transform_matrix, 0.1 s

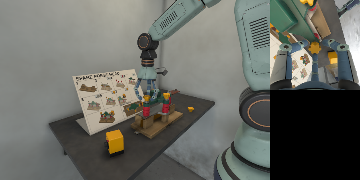R 369 -61 175, -1 0 -100, -20 98 0, 47, tips 0 -32 147, 28 16 147, -27 16 146. Base. Camera 140 510 391, 44 -85 -29, -89 -46 1
matrix: -0.980 -0.197 -0.010 0.369 -0.197 0.980 0.002 -0.061 0.010 0.004 -1.000 0.175; gripper: 0.047; thumb: 0.000 -0.032 0.147; index: 0.028 0.016 0.147; middle: -0.027 0.016 0.146
base: 0.000 0.000 0.000

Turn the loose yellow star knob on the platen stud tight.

matrix: -0.979 -0.204 -0.010 0.369 -0.204 0.979 0.002 -0.061 0.009 0.004 -1.000 0.174
